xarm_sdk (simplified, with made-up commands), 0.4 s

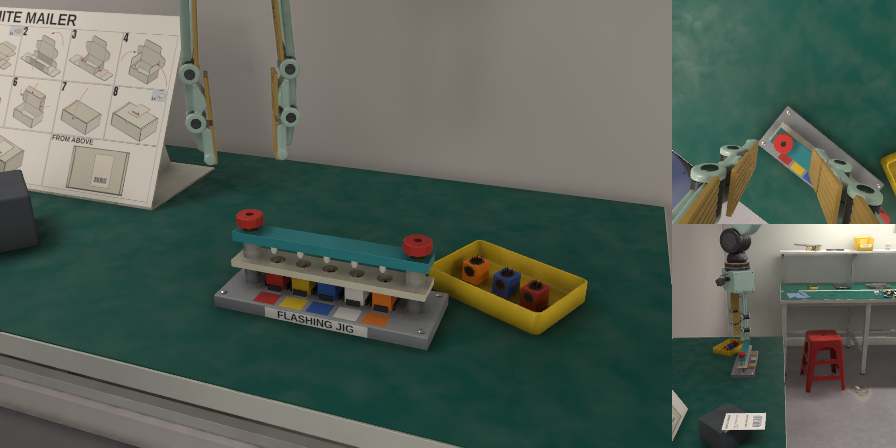R 737 -303 189, 1 0 -100, 52 -86 1, 61. Camera 109 -652 416, 84 33 -42, 36 -93 -1
arm.set_servo_cartesian([736.8, -303.3, 189.2, 179.6, -0.1, 31.1])
arm.set_gripper_position(292)

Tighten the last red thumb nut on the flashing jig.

arm.set_servo_cartesian([737.1, -302.7, 219.7, 180.0, 0.2, 31.1])
